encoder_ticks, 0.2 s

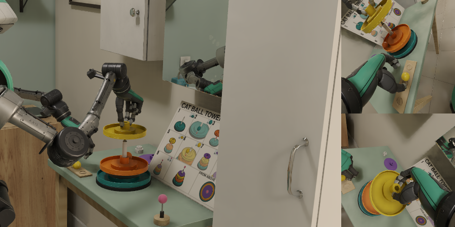R joints 57 14 -38 99 42 -90 9, 539 8 218, -1 1 -100, 76 66 0, 24, tips 15 26 124, 24 65 125, 6 64 125, -10 43 56, -22 42 51. L joints 26 64 -42 132 42 -58 27, 403 149 68, 0 0 -100, -84 54 0, 56, tips 15 -11 125, 23 -82 126, 6 -82 126, -10 -41 66, -22 -39 60. Torso joints 240. Base. Camera -14 -1717 696, 37 90 -24, 93 -37 5
2702,2208,1618,3173,2526,1021,2147,24,15,26,124,24,65,125,6,64,125,-10,43,56,-22,42,51,2347,2772,1569,3552,2527,1385,2351,56,15,-11,125,23,-82,126,6,-82,126,-10,-41,66,-22,-39,60,240,0,0,2048

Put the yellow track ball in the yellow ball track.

2690,2211,1613,3173,2520,1034,2144,9,17,42,120,23,56,123,6,57,123,-11,44,55,-22,42,51,2333,2763,1558,3535,2504,1403,2349,45,15,-19,125,23,-74,126,6,-73,126,-10,-41,65,-22,-39,59,240,0,0,2048
